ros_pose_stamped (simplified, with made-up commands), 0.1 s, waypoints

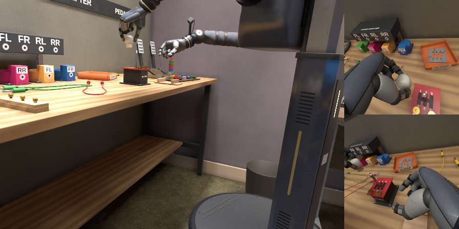R 563 40 894, -34 75 -57, 91 41 0, 18, tips 15 24 124, 15 70 125, 7 43 74, -10 40 66, -22 40 59. L 554 248 947, 28 -18 -94, -53 -85 0, 17, tips 15 -25 124, 14 -70 125, 7 -44 63, -10 -43 56, -22 -42 51. Base. Camera -369 846 882, 71 -67 -22, -67 -74 7
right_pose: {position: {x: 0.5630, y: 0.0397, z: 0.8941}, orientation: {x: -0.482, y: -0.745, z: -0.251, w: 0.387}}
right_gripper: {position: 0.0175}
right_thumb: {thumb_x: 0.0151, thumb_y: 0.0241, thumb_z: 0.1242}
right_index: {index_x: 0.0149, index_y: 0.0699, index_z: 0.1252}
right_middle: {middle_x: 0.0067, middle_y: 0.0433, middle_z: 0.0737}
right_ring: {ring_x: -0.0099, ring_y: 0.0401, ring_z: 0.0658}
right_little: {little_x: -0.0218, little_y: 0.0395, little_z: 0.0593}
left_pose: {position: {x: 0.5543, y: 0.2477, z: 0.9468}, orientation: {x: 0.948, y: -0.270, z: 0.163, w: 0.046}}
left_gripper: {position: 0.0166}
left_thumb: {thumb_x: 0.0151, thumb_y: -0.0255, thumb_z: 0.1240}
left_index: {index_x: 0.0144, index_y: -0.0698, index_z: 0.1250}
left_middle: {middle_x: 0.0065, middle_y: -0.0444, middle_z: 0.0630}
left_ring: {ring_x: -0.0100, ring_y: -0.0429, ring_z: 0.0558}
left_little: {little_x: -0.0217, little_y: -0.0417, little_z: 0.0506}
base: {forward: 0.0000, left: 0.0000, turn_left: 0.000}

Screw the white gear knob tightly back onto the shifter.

right_pose: {position: {x: 0.5630, y: 0.0405, z: 0.8935}, orientation: {x: -0.482, y: -0.745, z: -0.251, w: 0.387}}
right_gripper: {position: 0.0181}
right_thumb: {thumb_x: 0.0149, thumb_y: 0.0242, thumb_z: 0.1242}
right_index: {index_x: 0.0147, index_y: 0.0697, index_z: 0.1252}
right_middle: {middle_x: 0.0067, middle_y: 0.0434, middle_z: 0.0739}
right_ring: {ring_x: -0.0099, ring_y: 0.0410, ring_z: 0.0657}
right_little: {little_x: -0.0217, little_y: 0.0395, little_z: 0.0594}
left_pose: {position: {x: 0.5632, y: 0.2081, z: 0.9421}, orientation: {x: 0.946, y: -0.272, z: 0.170, w: 0.046}}
left_gripper: {position: 0.0022}
left_thumb: {thumb_x: 0.0163, thumb_y: -0.0406, thumb_z: 0.1202}
left_index: {index_x: 0.0166, index_y: -0.0546, index_z: 0.1214}
left_middle: {middle_x: 0.0065, middle_y: -0.0445, middle_z: 0.0630}
left_ring: {ring_x: -0.0101, ring_y: -0.0432, ring_z: 0.0556}
left_little: {little_x: -0.0210, little_y: -0.0409, little_z: 0.0512}
base: {forward: 0.0000, left: 0.0000, turn_left: -0.001}
